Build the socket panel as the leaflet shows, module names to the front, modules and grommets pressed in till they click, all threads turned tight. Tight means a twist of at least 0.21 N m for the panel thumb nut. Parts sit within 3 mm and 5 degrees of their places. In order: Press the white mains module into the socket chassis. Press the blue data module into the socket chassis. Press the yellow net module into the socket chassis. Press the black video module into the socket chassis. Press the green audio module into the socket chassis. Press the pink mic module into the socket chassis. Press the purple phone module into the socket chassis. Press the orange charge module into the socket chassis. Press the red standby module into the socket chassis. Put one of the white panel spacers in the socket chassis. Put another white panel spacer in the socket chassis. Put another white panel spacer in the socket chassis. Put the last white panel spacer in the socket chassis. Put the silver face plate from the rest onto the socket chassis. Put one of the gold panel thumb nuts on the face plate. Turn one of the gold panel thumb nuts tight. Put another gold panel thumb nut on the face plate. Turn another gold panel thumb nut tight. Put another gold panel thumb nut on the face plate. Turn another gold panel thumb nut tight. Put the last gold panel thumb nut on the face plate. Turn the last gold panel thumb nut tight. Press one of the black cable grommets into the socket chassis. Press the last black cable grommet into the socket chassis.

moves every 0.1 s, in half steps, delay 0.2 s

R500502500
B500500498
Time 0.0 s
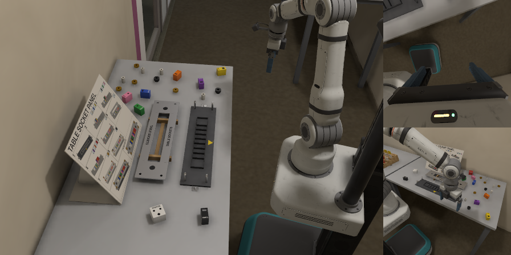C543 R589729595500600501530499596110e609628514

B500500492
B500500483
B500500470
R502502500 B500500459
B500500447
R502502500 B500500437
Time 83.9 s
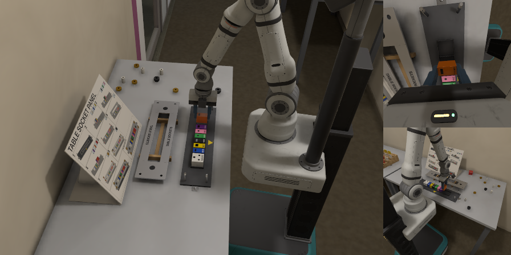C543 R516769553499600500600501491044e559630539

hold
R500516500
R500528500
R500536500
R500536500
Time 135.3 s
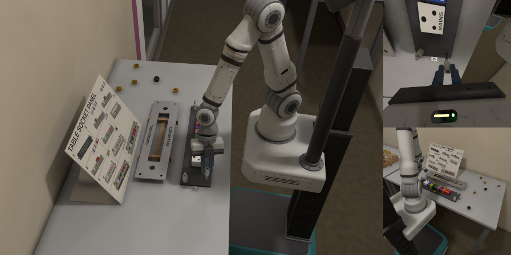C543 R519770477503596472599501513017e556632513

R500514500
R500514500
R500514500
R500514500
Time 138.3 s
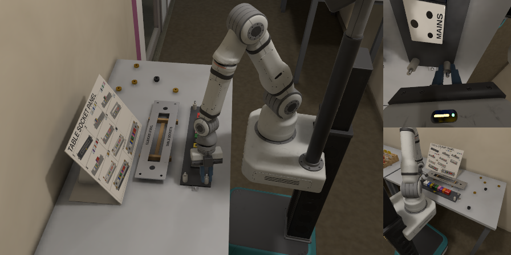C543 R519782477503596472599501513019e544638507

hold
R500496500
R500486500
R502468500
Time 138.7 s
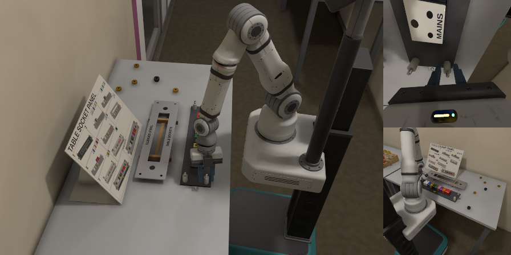C543 R519781477503596472599501513031e545638507

R502448500
R493442509502502500500
R477452523506504501520
R452468547508506501500
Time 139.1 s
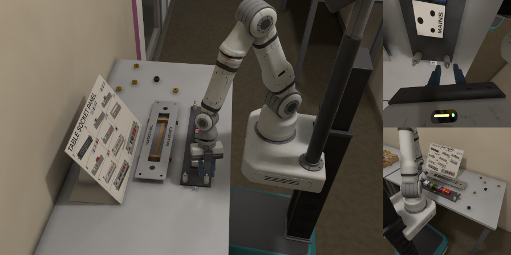C543 R519772477502596472599501512031e554632512

R427480572510508499500
R412490590512510499500
R406498595514510502500
R406504595512508501500
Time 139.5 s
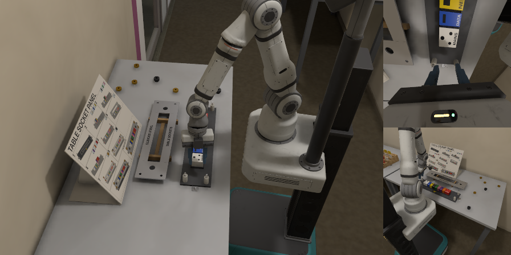C543 R506766490501598479600500507049e554632518

R406508597512508501500
R403512599512510501500
R404516597512510499500
R406520593512508499500
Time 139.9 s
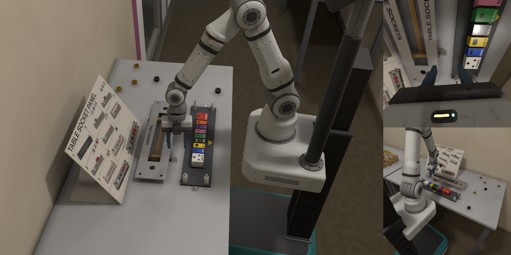C543 R486767510499599487600501500051e543636525

R408524592512508501500
R420526581512508501500
R435528567510508501500
R454526545508506499500
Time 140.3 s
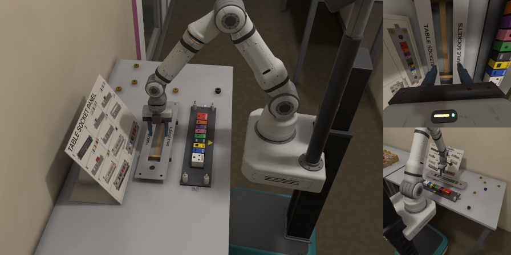C543 R468770529499600495600501494051e531643531

R473524527508504501500
R489518511
hold
R500504500500500500500
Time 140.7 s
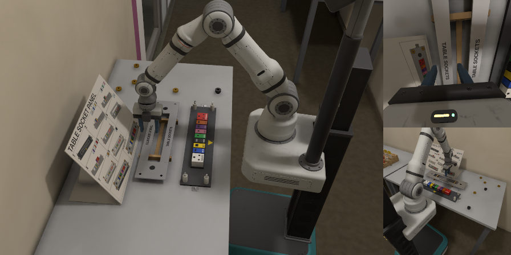C543 R461775536499600500600501491051e525648533

R500502500
hold
R500508500
R500516500
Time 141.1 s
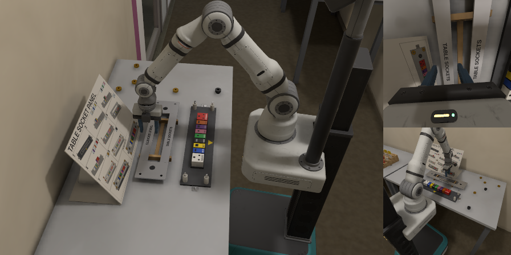C543 R461775536499600500600501491051e524648533

R500524500
R500526500
R500520500
R500514500
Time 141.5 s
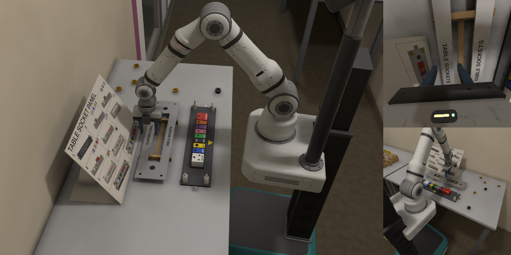C543 R461779536499600500600501491051e522650533

hold
hold
R500502500500500500460
R500502500500500500460
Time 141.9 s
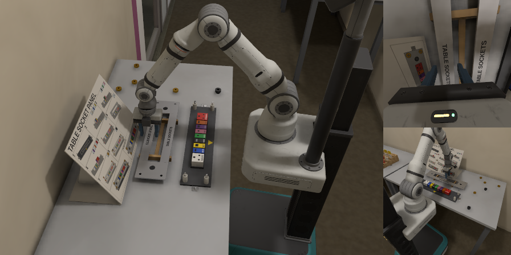C543 R461780536499600500600501491051e521651533

R500502500500500500460
R502502500500500500460
R502502500500500500465
hold
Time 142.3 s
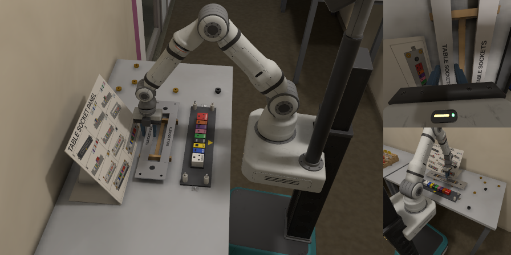C543 R461780536499600500600501491034e521651533

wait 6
R502488498
R504472498
R514450498
R532438498500500500500
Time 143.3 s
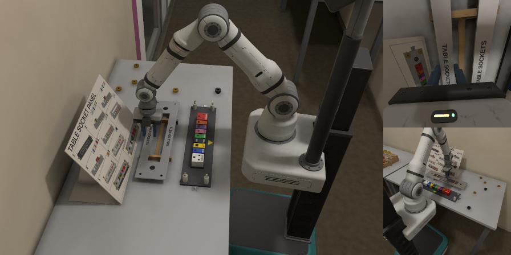C543 R461779536499600500600501491034e523650533

R561444495500500502500
R586458492500500502500
R602474490500500502500
R604482490500500502500
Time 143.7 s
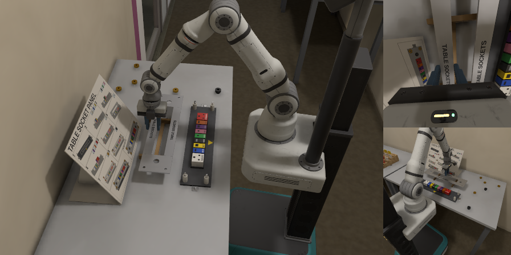C543 R470768535497600500600503491034e536640532

R604492490
R600500490500500500500
R586508492500500500500
R567514494500500502500
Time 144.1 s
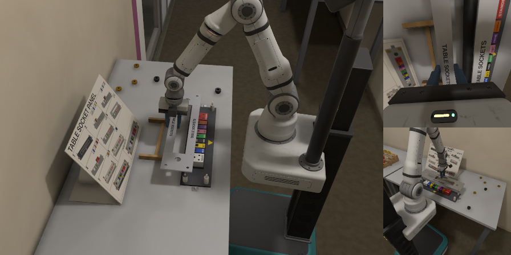C543 R491766533495600500599505491034e551632531

R543518497
R522518499
R508510499
hold
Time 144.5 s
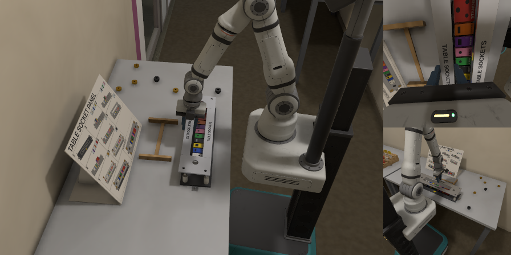C543 R503769532492600500599507491034e554631531

hold
hold
hold
hold
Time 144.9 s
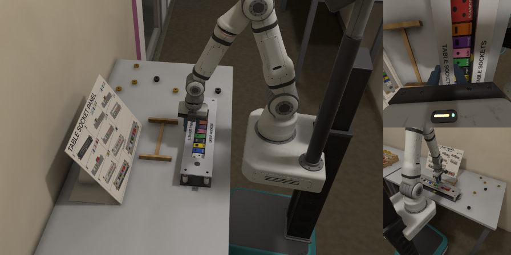C543 R504770532493600500599507491034e554631531

R500500500
R500504500500500498500
R500508502
R500510500
R500510500
R502510500
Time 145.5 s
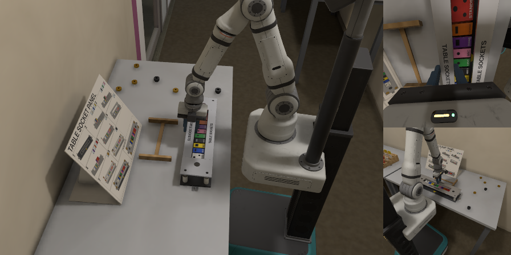C543 R504771532493600500599507491034e552632531

R502512500
R502512500
R500510500
R500510500
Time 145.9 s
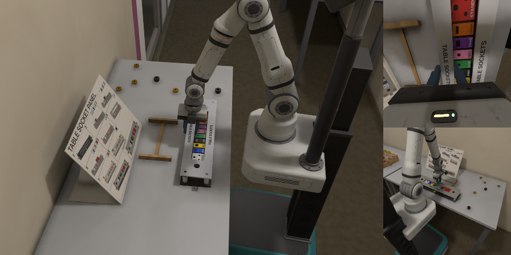C543 R504773532493600500599507491034e549633531

hold
hold
hold
hold
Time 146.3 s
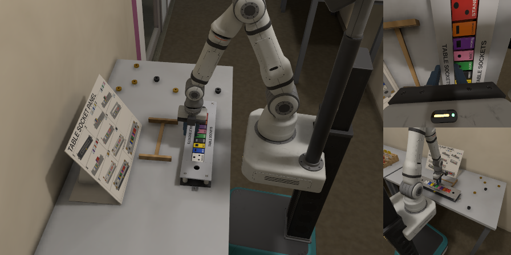C543 R504775532493600500599507491034e548633531

R500502500500500500510
hold
hold
hold
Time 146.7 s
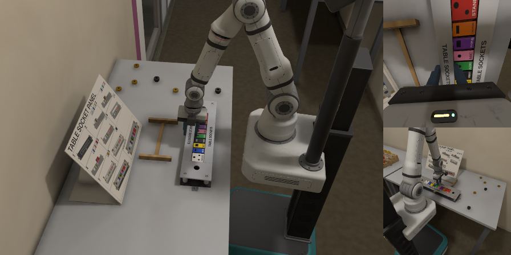C543 R504775532493600500599507491036e548633531

R500494500
R502480500
R500472504498490500500
R495474511496470500500
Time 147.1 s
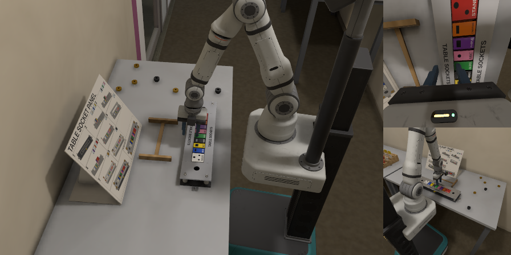C543 R503774532493600500599507491044e550632531

R482482530494450499500
R474486551494436497500
R463488574495426495503
R455490591493418495500
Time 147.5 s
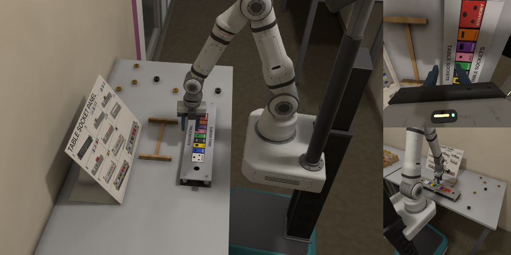C543 R501769536494600496599506515044e552632535

R447496606493412495500
R444498616493410493500
R443500620495412491500
R443502620497416492500
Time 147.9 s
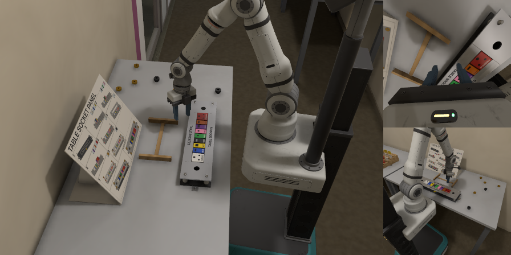C543 R492767556502599490574505567047e544637546

R443504622499416492500
R443504624501418492500
R441506624503418492500
R441508624503420492500
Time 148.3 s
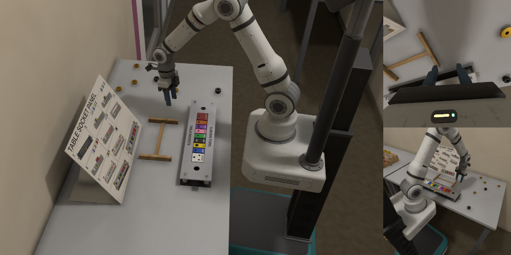C543 R480766581514599492523504597047e532647558

R439508623505420493500
R438508625507420493500
R436510625507418493500
R434512625509418493500
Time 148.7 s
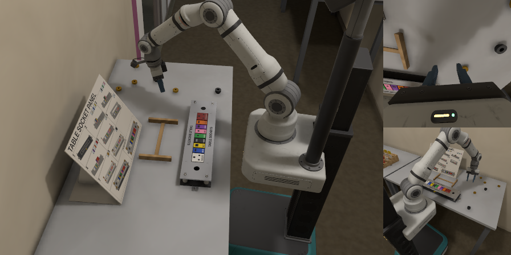C543 R468767607521598504468503595047e522661568

R434512625509418495500
R432512625510416497500
R430512625510414497500
R428516624512410499500
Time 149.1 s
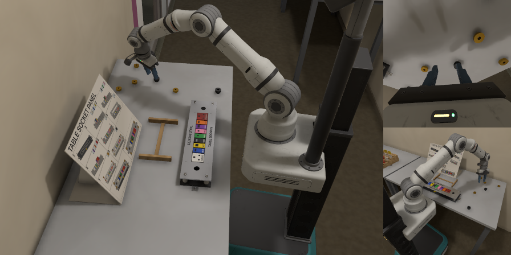C543 R455769632519596521422502562047e515676577

R429518620512408501500
R432520615512406503500
R440520593512414503500
R454520567511428505500
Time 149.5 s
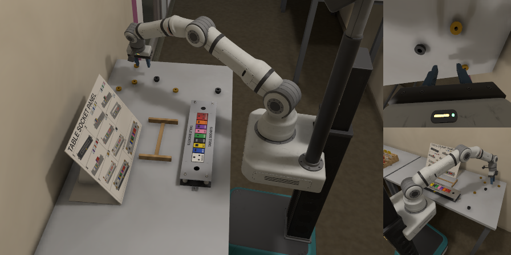C543 R442772658502594534400501504047e513693587

R467514538507446505500
R480510516505464505500
R489508505503478504500
hold
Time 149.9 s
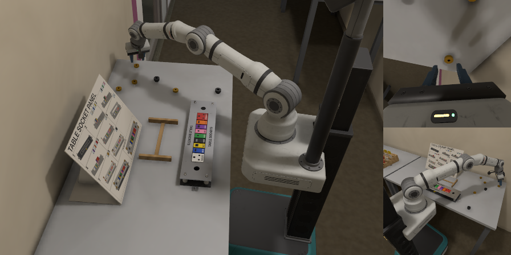C543 R434775670484592537409500459047e514701592

hold
hold
hold
hold
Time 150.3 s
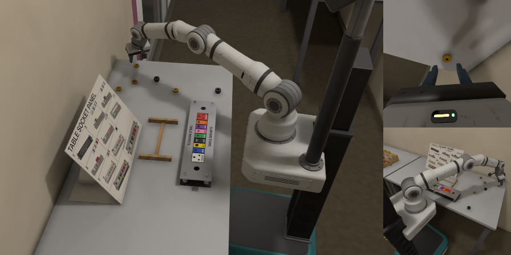C543 R433775670480591537412499453047e515700592

hold
R498500498
hold
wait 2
R502518500
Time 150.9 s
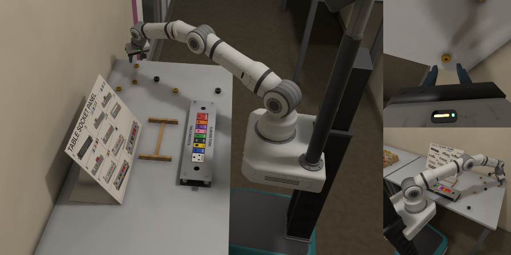C543 R433775670480591537412499453047e515700592

R502532500
R502542502
R500538502500500500460
R500528500500500500460
R500516498500500500460
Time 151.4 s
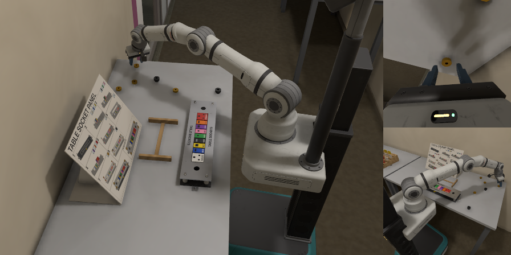C543 R433781670480591537412499453047e514704592

R500508498500500500464
hold
R500504500
hold
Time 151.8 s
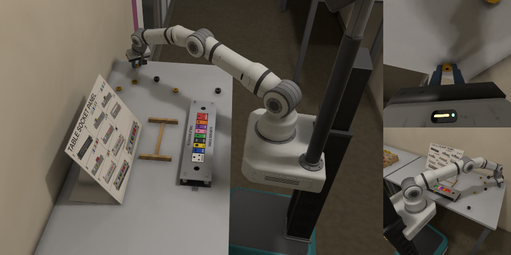C543 R433784670480591537412499453025e514705592

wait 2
R502488500500502500500
R504472497500504500500
R520462482500512500500
R541464463500518500500
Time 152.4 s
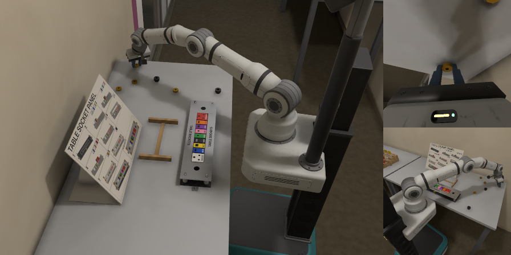C543 R433781670480591537411499455025e514703592

R566468441500524500500
R584472426498526500500
R595476415498526500500
R600480409498526498500
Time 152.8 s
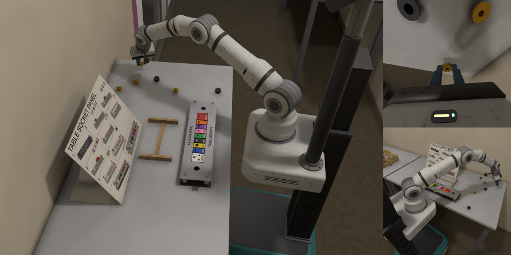C543 R445775660486591539405498469025e519680585

R604482408500526498500
R604484408500526498500
R602486406498526498500
R602490406498526498500
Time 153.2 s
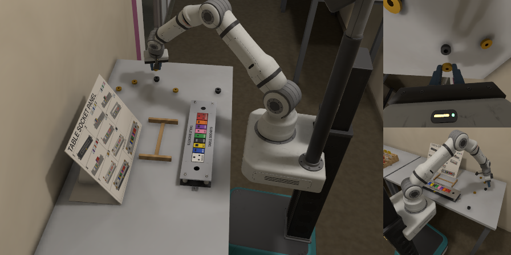C543 R466770641493591541401498486025e528659575

R604492408498526498500
R604492408498526500500
R602492408500526500500
R602494408500526498500
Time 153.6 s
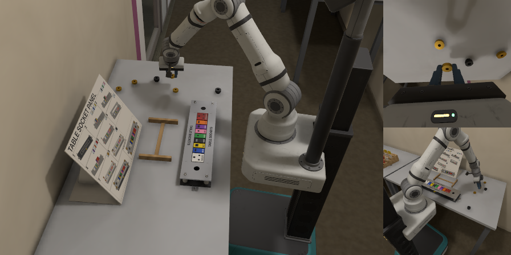C543 R487768622500591541400498504025e538646564

R602496406498526498500
R602498408498526498500
R602502408500526498500
R597504411500528498500
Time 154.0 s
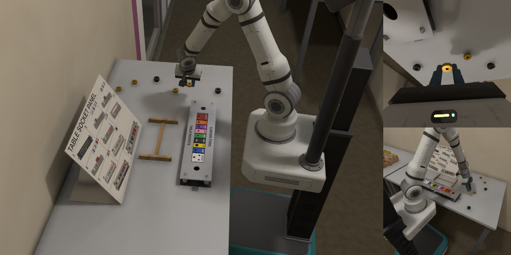C543 R508767603508591540403498522025e548637554

R584508424498526500500
R566510439498524500500
R545514461498520498500
R525516477500514498500
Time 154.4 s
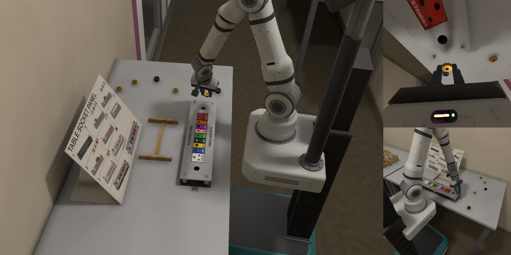C543 R525768587514592538408498539025e555632546

R511512489500508498500
hold
hold
hold
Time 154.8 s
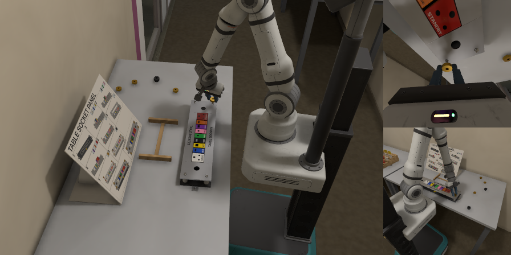C543 R529770584518591537411499546025e554632546

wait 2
R500504502
R500508502
R500512500
R500512500
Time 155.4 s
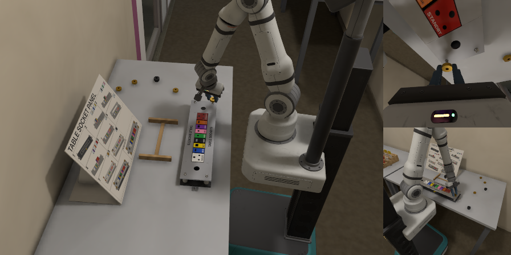C543 R529770584518591537411499546025e553633546

R500514500
R500514500
hold
R500502500
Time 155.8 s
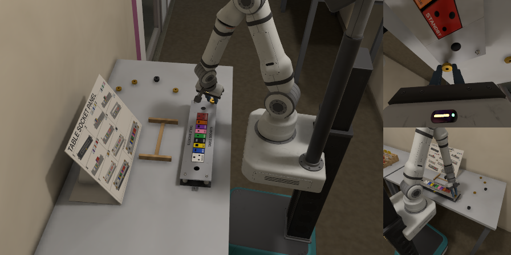C543 R529773584518591537411500546025e551634547

hold
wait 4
R500502500500500500515
hold
hold
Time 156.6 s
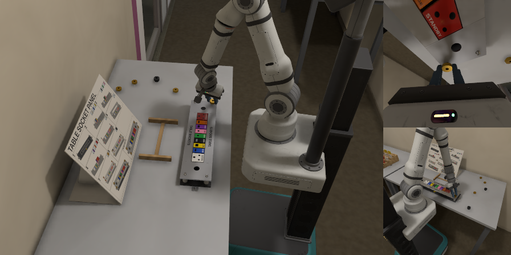C543 R529773584518591537411499546027e551634547

hold
R500502500498496502500
R500506500483476506500
R500508500469456510500
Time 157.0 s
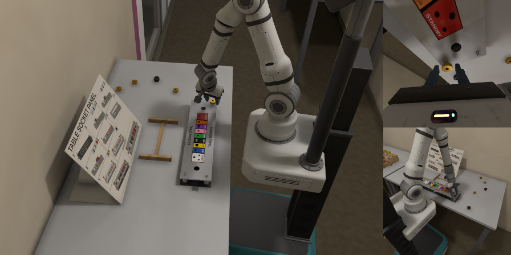C543 R528773584517592536411499545040e551634547

R502508500467456510500
R500504502471466509500
R498504500473474507500
R498504500473468505500
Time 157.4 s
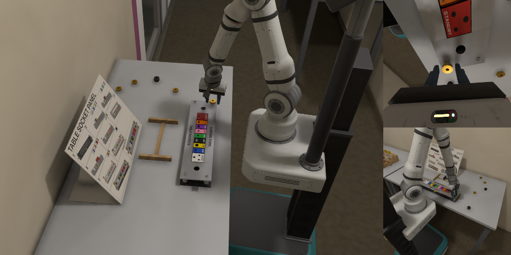C543 R529773584504598519402500519040e558632551

R500504498476452501500
R500504498480438500500
R500502498486418498500
R500502500494404499482
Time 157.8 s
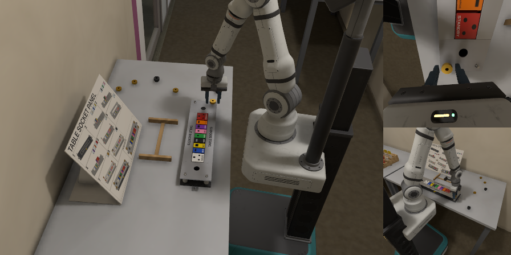C543 R528774584499600503401500488040e560632555

R500502500498424500500
R500502500500464500500
hold
hold
